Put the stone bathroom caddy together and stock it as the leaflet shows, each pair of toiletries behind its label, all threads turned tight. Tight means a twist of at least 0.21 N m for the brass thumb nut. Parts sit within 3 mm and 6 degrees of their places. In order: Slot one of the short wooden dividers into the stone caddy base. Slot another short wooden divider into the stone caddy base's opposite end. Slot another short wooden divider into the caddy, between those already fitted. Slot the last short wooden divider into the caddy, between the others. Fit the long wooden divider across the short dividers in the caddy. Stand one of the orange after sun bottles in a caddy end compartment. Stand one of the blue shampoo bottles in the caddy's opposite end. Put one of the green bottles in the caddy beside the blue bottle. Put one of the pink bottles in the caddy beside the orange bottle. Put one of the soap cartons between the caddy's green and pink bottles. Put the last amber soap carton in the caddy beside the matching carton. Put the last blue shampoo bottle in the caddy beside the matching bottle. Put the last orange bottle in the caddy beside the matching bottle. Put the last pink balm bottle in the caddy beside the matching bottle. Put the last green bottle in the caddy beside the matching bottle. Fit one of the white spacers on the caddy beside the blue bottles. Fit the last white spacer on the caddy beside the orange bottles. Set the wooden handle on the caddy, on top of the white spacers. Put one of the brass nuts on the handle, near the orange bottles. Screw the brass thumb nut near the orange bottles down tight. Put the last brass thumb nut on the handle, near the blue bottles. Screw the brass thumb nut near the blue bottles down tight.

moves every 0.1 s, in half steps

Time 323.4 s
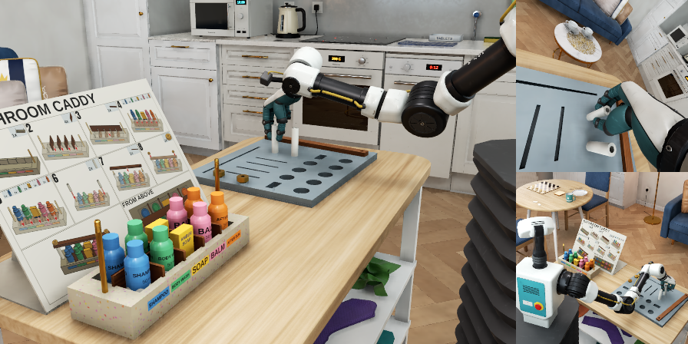C518 R513589596500600500448500585013t515532625i524560626m506559625r490541565l479539560e596557529

Rt500499500i500499500m500495500
Rm500495500
Ri500500499m500495500
Rm500495500
Rt500507499i499496499m500499499
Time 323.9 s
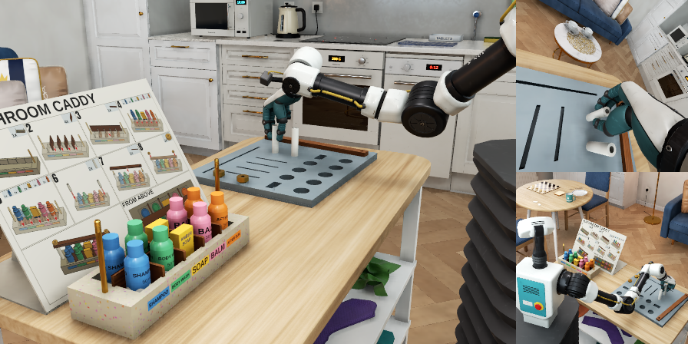C518 R513589596500600500448500585011t515530625i524560625m506553626r490541565l479539560e596557529

Rt500510498r500500498l501501498
Rt500509498r500500497
Rt500508498i499495499m500497498l501500497
Rt501509497i499494498m500495497r500500497l500500497
Rr500500497
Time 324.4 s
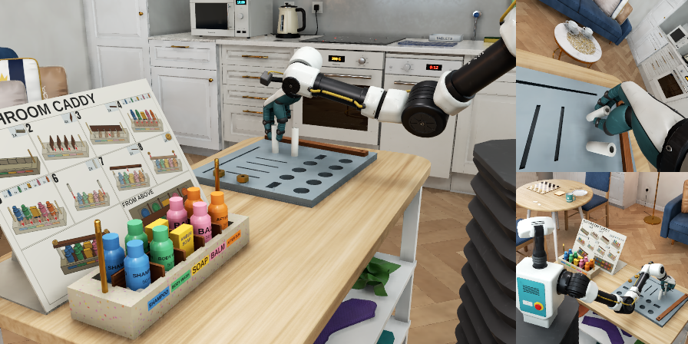C518 R513589596500600500448500585009t515533624i524559626m506555625r490541562l479539557e596557529

Rm500496498l500500498
Rr500500497l501501498
hold
R505490496r500501497l500501498
R505476496
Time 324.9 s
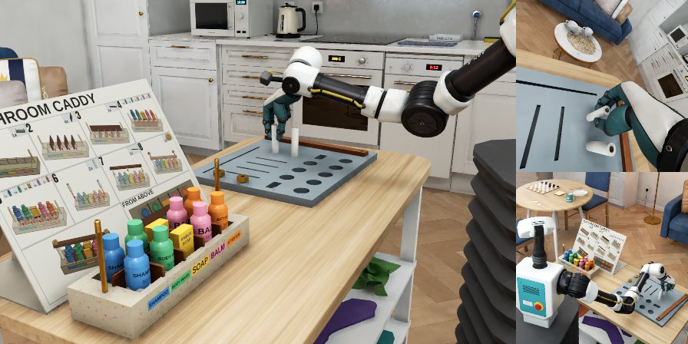C518 R513588596500600500448500585009t515532624i524559625m506554625r490541558l479541553e596557529

R504458495
R501442489500498500500t502509498r499501498l500501498
R491438469500496500500
R476444443500494500500
R462456418500490500500
